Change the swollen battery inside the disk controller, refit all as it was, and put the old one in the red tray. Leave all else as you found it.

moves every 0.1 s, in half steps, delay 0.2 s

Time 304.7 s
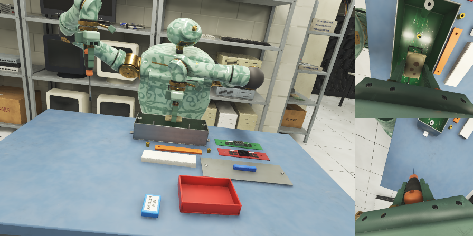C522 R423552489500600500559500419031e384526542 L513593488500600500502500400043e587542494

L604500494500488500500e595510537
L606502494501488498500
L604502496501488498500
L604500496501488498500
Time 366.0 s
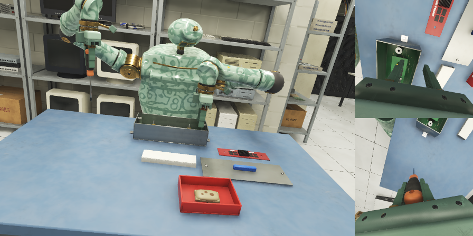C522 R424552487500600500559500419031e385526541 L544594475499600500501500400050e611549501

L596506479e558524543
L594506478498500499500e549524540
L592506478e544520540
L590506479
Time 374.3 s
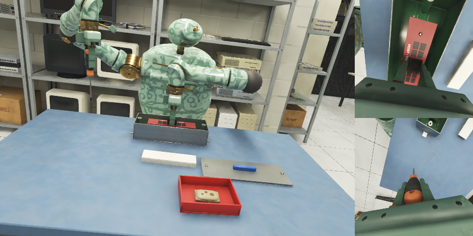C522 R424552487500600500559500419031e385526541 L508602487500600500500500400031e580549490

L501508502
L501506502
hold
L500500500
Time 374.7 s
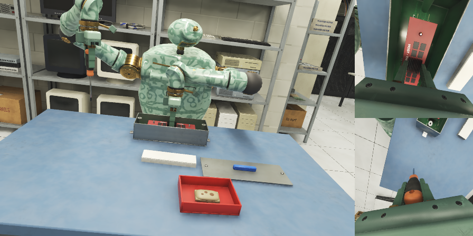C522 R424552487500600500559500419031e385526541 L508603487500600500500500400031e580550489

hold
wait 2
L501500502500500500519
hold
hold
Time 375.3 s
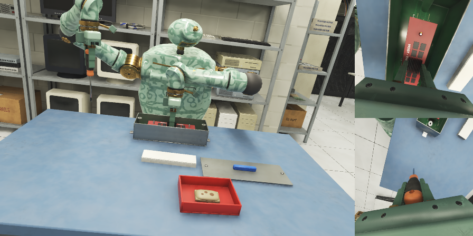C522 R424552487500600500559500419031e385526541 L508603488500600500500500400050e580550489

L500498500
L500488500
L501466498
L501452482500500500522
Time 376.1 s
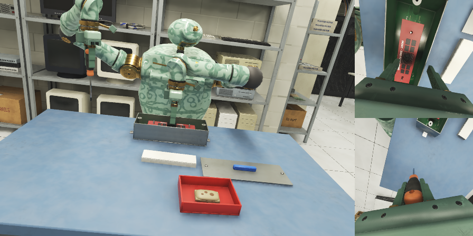C522 R424552487500600500559500419031e385526541 L509592475500600500499500400072e579545490

L506514397
L506514397498502499500
L505512399
L504510411498502501500
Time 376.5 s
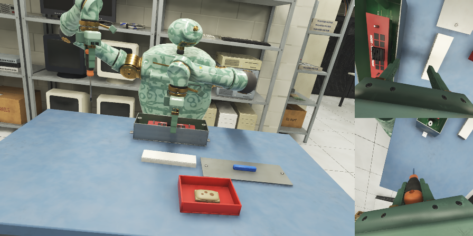C522 R424552487500600500559500419031e385526541 L510595455500600501498501400072e572550489

L503510434
L504506459
hold
hold
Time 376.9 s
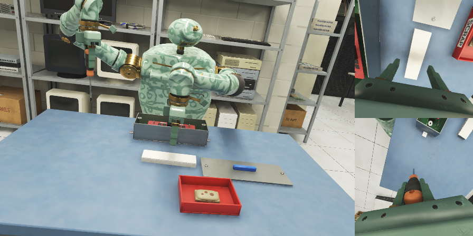C522 R424552487500600500559500419031e385526541 L511596440500600501497501400072e562553489

L500500500498500499500
hold
hold
hold
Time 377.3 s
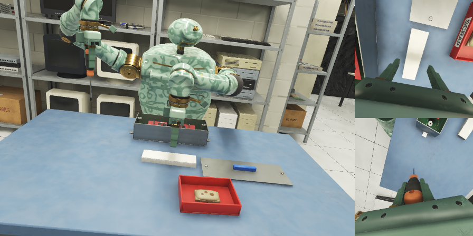C522 R424552487500600500559500419031e385526541 L510597440500600500497500400072e562554489

L501514502
L501530502
L500546500
L500556500
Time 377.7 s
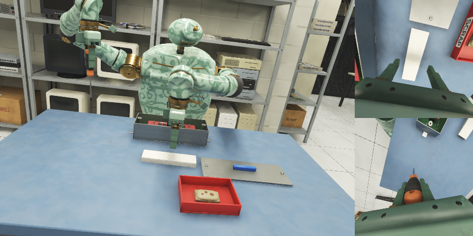C522 R424552487500600500559500419031e385526541 L511600440500600500497500400072e563556489

L499554502
L501544502
L501536502
L499528502
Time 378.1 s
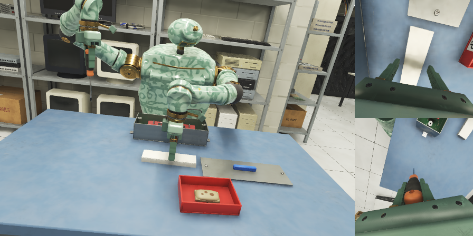C522 R424552487500600500559500419031e385526541 L511613440500600500497500400072e564563488

L500516500
hold
L501498502
L501498502500500500478
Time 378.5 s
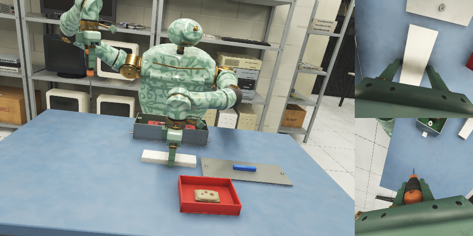C522 R424552487500600500559500419031e385526541 L510616440500600500497500400072e564565488

hold
hold
hold
hold
hold
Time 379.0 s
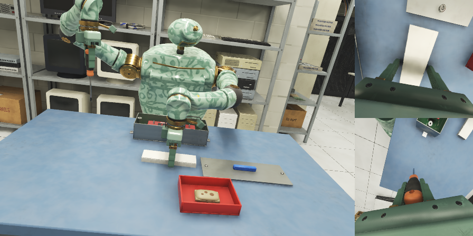C522 R424552487500600500559500419031e385526541 L511616440500600500497500400072e564565488

hold
hold
L499476502
L501450502
L502422501
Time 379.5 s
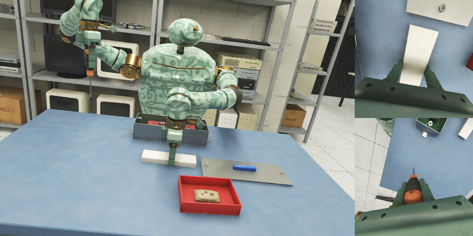C522 R424552487500600500559500419031e385526541 L511615440500600500497500400054e564564488

L501406504
L498410527
L498426554
L501458580500498500500
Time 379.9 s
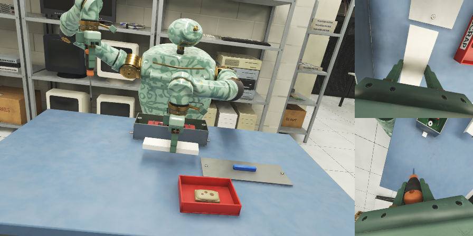C522 R424552487500600500559500419031e385526541 L510596442500600500497500400054e565553489

L501486601
L501498609502498499500
L500500611
L501500609502498499500
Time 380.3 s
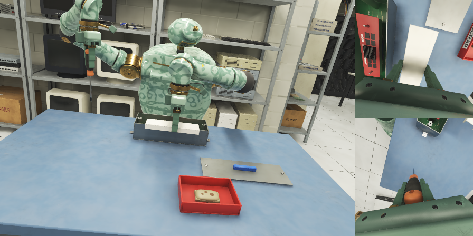C522 R424552487500600500559500419031e385526541 L510590459500600498498498400054e576547490

L500504604
L500516590504498501500
L500530569
L499534537502498501500
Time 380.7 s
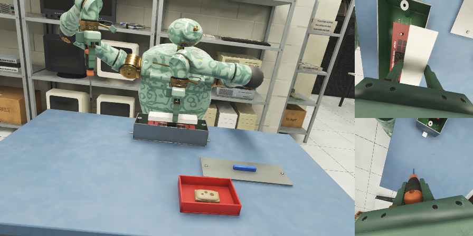C522 R424552488500600500559500419031e385526541 L510591481500600499500499400054e582543491

L500530515
L499518504
hold
hold
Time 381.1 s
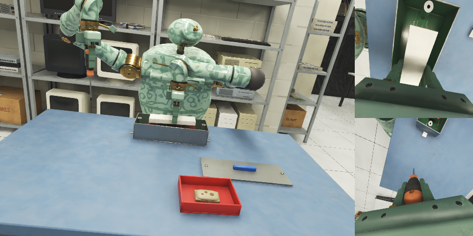C522 R424552487500600500559500419031e385526541 L510598488500600500501500400054e583546490

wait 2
L502500501
L502504501
L502508501
L502508501
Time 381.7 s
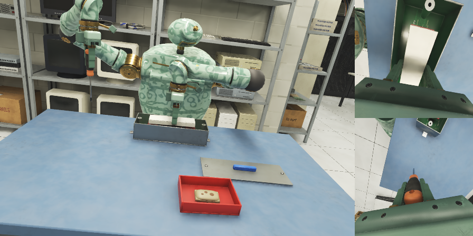C522 R424552488500600500559500419031e385526541 L510599488500600500501500400054e583547490

L501508502
L501510502
L500510500
L500506500
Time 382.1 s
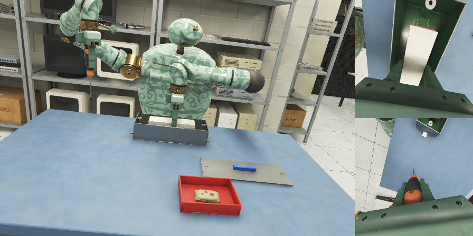C522 R424552487500600500559500419031e385526541 L510600488500600500501500400054e583548490

hold
hold
hold
L501500502500500500518
L501498502
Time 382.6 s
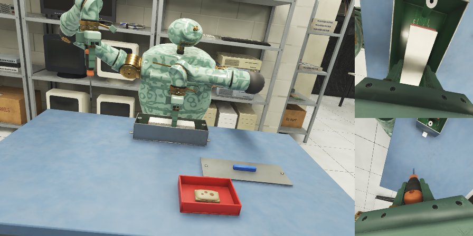C522 R424552488500600500559500419031e385526541 L510601488500600500501500400054e583549490

hold
L500498500
L500496500
L502478499e499492502
L508460494500500500464
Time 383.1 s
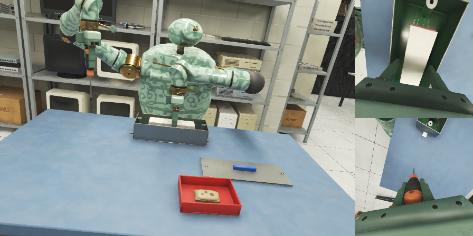C522 R424552487500600500559500419031e385526541 L510601488500600500501500400072e583549490

L530456476
L556462454
L572480442
L578498436
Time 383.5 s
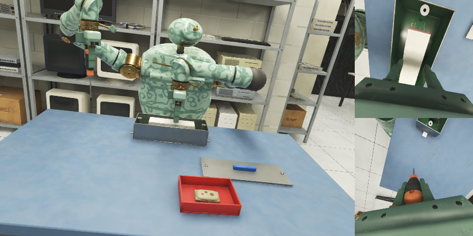C522 R424552488500600500559500419031e385526541 L515593484500600500501500400036e589545492

L578506434
L576506433
L578506436
L578506434e533528510
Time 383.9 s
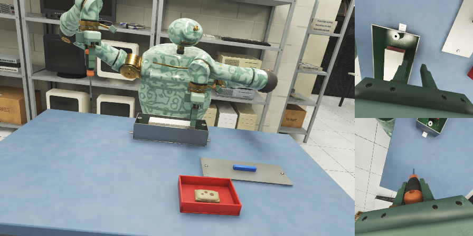C522 R424552487500600500559500419031e385526541 L534593468499600501501501400036e600549495

L578508434
L578508436
L578506436
L578506434
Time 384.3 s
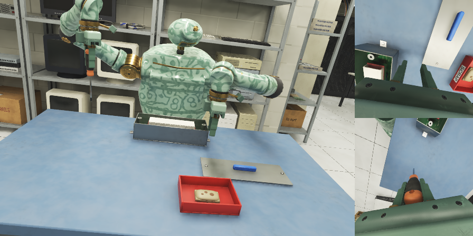C522 R424552487500600500559500419031e385526541 L549595455499600501501501400036e607554497

L576506433
L571506438
L557504450
L539502466
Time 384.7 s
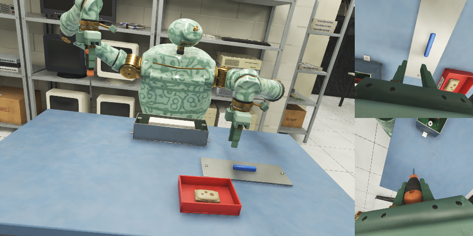C522 R424552487500600500559500419031e385526541 L569596439499600501501501400036e607557497

L520500483
hold
hold
hold
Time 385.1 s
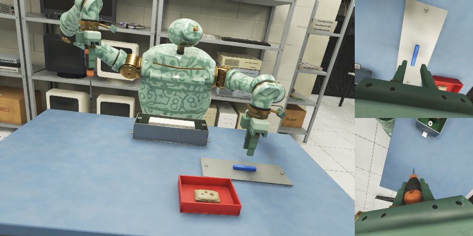C522 R424552487500600500559500419031e385526541 L574597434500600501501501400036e606558497

hold
hold
L498498501
hold
hold
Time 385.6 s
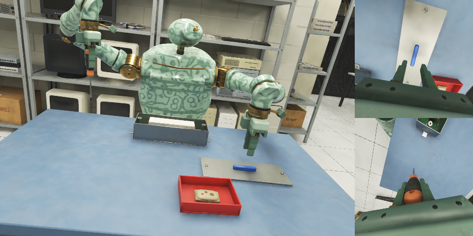C522 R424552487500600500559500419031e385526541 L574597434500600500501500400036e606558497

hold
L499512502
L502528501
L504544499
L504552501498502499500
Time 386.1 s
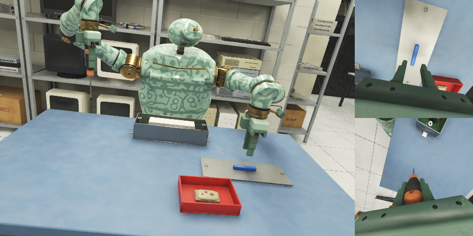C522 R424552488500600500559500419031e385526541 L574599434500600500501500400036e606560497

L502550501
L502542501
L502534501
L501528502
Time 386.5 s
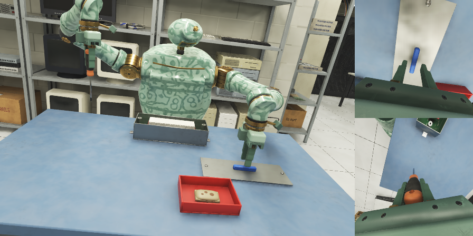C522 R424552487500600500559500419031e385526541 L574611434500600500500500400036e607566497

L499514502
L499504502
hold
L500498500500500500464
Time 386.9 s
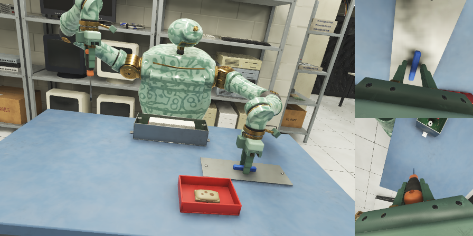C522 R424552487500600500559500419031e385526541 L574615434500600500500500400036e607569498

hold
hold
L501498502
hold
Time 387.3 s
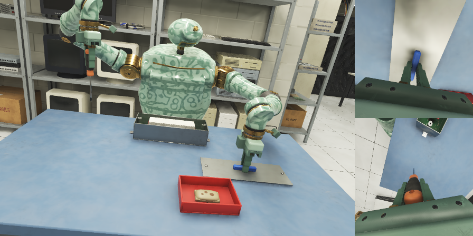C522 R424552487500600500559500419031e385526541 L574615434500600500500500400014e607569498

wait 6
L501478502
L501454502
L499426502
L497406503
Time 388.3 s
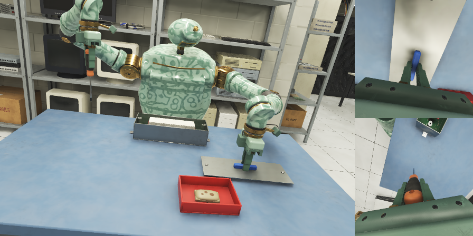C522 R424552487500600500559500419031e385526541 L575610434500600500500500400014e608566498

L489400507
L478410518
L455442539
L433474555
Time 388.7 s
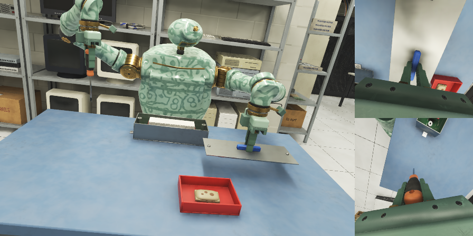C522 R424552487500600500559500419031e385526541 L572591436500600500500500400014e606554497

L425490563
L422496566
L422498566502500501500
L422498566
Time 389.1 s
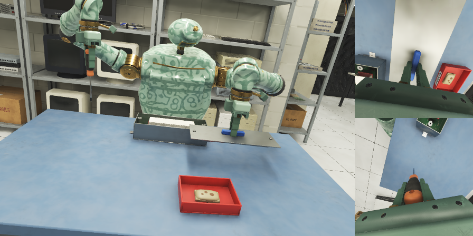C522 R424552487500600500559500419031e385526541 L557587448501600499500499400014e607550498

L422498566
L422498566
L422498566
L420498566
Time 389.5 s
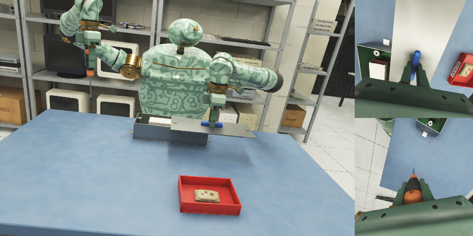C522 R424552487500600500559500419031e385526541 L538587464501600499500499400014e602546496

L420498566e454486486
L422496566e446486486
L422496566e443486487
L425500563
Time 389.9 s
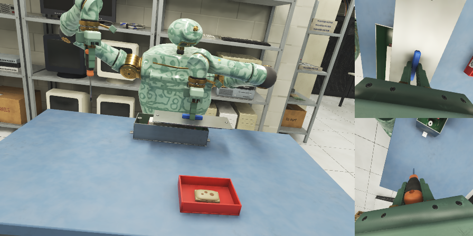C522 R424552487500600500559500419031e385526541 L522587476501600499500499400014e592542494

L439516551
L457530537
L479532521
L494526507
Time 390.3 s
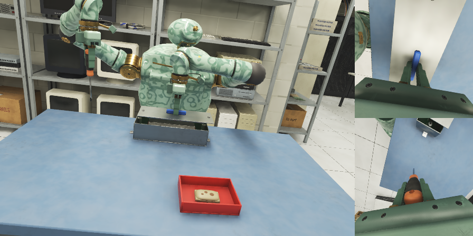C522 R424552487500600500559500419031e385526541 L508592488500600499500499400014e581542491

L499512502
hold
hold
L500500500498500501500
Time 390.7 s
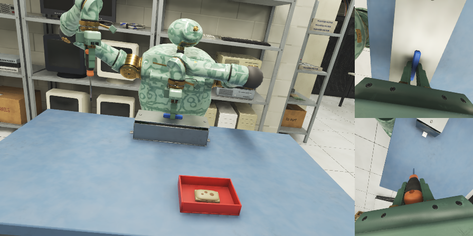C522 R424552487500600500559500419031e385526541 L508595488500600500500500400014e580544491

L500502500
L500502500498500499500
L499504502
L499504504
L501504504
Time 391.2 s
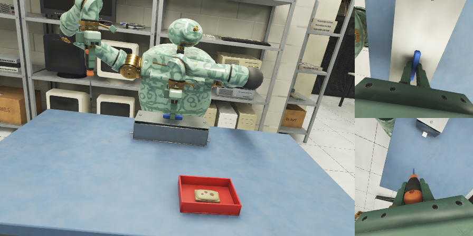C522 R424552487500600500559500419031e385526541 L508596488500600498500498400014e580545490

L501502502502500501500
L500502500504498501500
L500502500
hold
